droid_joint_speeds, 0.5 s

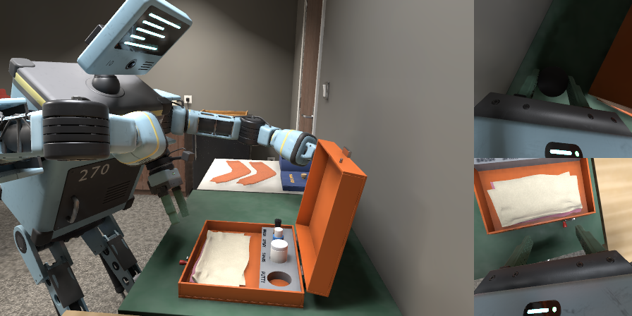R joints 131 8 -101 129 -110 91 -86, 373 2 124, 46 -3 -89, 41 -88 24, 85. L joints 109 43 -90 58 107 -57 -41, 695 331 43, 32 -38 -87, -76 -65 0, 53. Torso joints 373. Base. Camera 877 -565 476, -49 83 -25, 86 51 2

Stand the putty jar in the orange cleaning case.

[-0.01, 0.00, -0.01, 0.00, -0.01, -0.01, 0.00, 0.23, 0.20, 0.64, -0.11, 1.05, -0.29, 0.05, 0.70, 0.55, 0.003, 0.000, 0.000, 0.000]
